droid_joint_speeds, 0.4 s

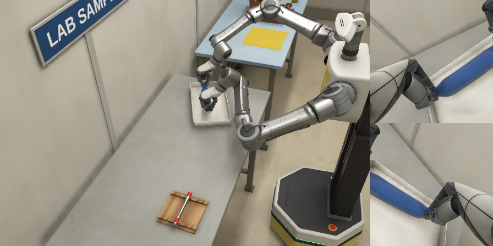R joints 103 43 -116 75 -83 30 -142, 750 -87 85, 0 0 -100, 95 32 0, 0, tips 17 41 135, 18 56 136, 7 49 68, -11 47 60. L joints 59 36 -55 109 33 -104 87, 680 115 85, 0 0 -100, -94 -33 0, 0, tips 15 -31 133, 20 -44 131, 7 -48 67, -11 -46 60. Torso joints 688. Base. Camera 309 1578 1305, 24 -71 -66, -96 -28 -5

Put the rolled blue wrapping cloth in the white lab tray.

[0.03, -0.01, -0.14, 0.11, -0.12, -0.12, 0.20, 1.00, 0.000, 0.000, 0.000, 0.000, 0.000, 0.000, 0.000, 0.000, 0.000, 0.000, 0.000, 0.000, -0.08, -0.02, -0.05, 0.06, -0.08, 0.00, 0.06, 1.00, 0.000, 0.000, 0.000, 0.000, 0.000, 0.000, 0.000, 0.000, 0.000, 0.000, 0.000, 0.000, 0.000, 0.000, 0.000, 0.000]
